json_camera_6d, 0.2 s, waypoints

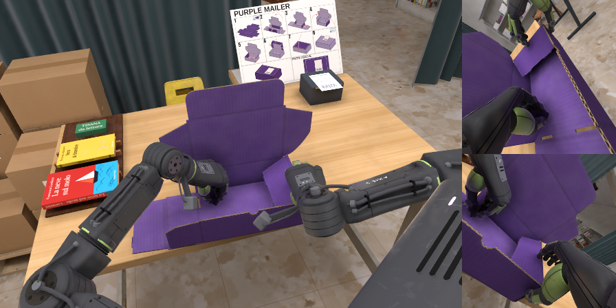R 158 94 782, 22 42 88, -19 -87 46, 69, tips 14 6 124, 21 87 125, 2 93 125, -12 85 122, -27 86 109. L -48 112 858, -6 61 79, -90 30 -31, 0, tips 17 -41 125, 24 -56 126, 5 -50 124, -12 -49 120, -24 -49 109. Base. Camera 1461, -6 -76 -64
{"right": {"position": [0.158, 0.094, 0.782], "rotation": [-0.957, 0.269, 0.109, -0.191, -0.867, 0.461], "gripper": 0.069, "thumb": [0.014, 0.006, 0.124], "index": [0.021, 0.087, 0.125], "middle": [0.002, 0.093, 0.125], "ring": [-0.012, 0.085, 0.122], "little": [-0.027, 0.086, 0.109]}, "left": {"position": [-0.048, 0.112, 0.858], "rotation": [0.428, 0.728, -0.536, -0.902, 0.305, -0.307], "gripper": 0.000, "thumb": [0.017, -0.041, 0.125], "index": [0.024, -0.056, 0.126], "middle": [0.005, -0.050, 0.124], "ring": [-0.012, -0.049, 0.120], "little": [-0.024, -0.049, 0.109]}, "base": [0.000, 0.000, 0.000]}

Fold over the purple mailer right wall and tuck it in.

{"right": {"position": [0.153, 0.099, 0.785], "rotation": [-0.908, 0.413, 0.075, -0.331, -0.815, 0.475], "gripper": 0.067, "thumb": [0.015, 0.006, 0.125], "index": [0.021, 0.086, 0.125], "middle": [0.004, 0.091, 0.125], "ring": [-0.012, 0.084, 0.122], "little": [-0.027, 0.086, 0.109]}, "left": {"position": [-0.045, 0.119, 0.864], "rotation": [0.424, 0.715, -0.556, -0.904, 0.299, -0.306], "gripper": 0.000, "thumb": [0.019, -0.072, 0.109], "index": [0.019, -0.039, 0.118], "middle": [0.005, -0.045, 0.121], "ring": [-0.012, -0.049, 0.120], "little": [-0.028, -0.050, 0.109]}, "base": [0.000, 0.000, 0.000]}
